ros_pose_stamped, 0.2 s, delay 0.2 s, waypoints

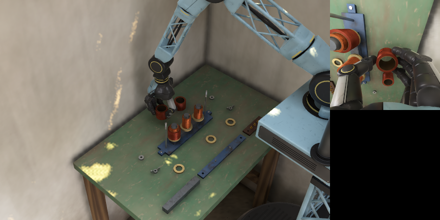R 680 197 899, -1 0 -100, 100 7 -1, 51, tips 0 -33 175, 30 26 177, 0 41 179, -30 27 176. Camera -344 1143 2269, 52 -49 -70, -69 -72 -1
pose: {position: {x: 0.6804, y: 0.1973, z: 0.8987}, orientation: {x: -0.683, y: -0.731, z: 0.005, w: 0.005}}
gripper: {position: 0.0511}
thumb: {thumb_x: 0.0000, thumb_y: -0.0333, thumb_z: 0.1752}
index: {index_x: 0.0303, index_y: 0.0261, index_z: 0.1768}
middle: {middle_x: 0.0000, middle_y: 0.0411, middle_z: 0.1789}
ring: {ring_x: -0.0303, ring_y: 0.0267, ring_z: 0.1764}

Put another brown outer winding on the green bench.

pose: {position: {x: 0.6965, y: 0.1999, z: 0.8403}, orientation: {x: -0.684, y: -0.730, z: 0.002, w: 0.001}}
gripper: {position: 0.0366}
thumb: {thumb_x: 0.0000, thumb_y: -0.0188, thumb_z: 0.1714}
index: {index_x: 0.0303, index_y: 0.0243, index_z: 0.1759}
middle: {middle_x: 0.0000, middle_y: 0.0223, middle_z: 0.1752}
ring: {ring_x: -0.0303, ring_y: 0.0228, ring_z: 0.1753}
